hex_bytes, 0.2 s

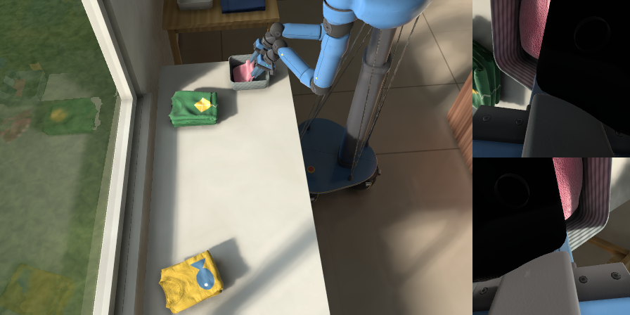R 16 1601 1730, -57 82 -8, -82 -58 -1, 9. L 20 1602 1623, -58 82 2, 81 58 7, 8. Base. Camera 1676, -4 83 56, 100 5 0

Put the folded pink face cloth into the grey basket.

7F576681E8657FB800EE57F689B81B79C7F47FEF06800800800
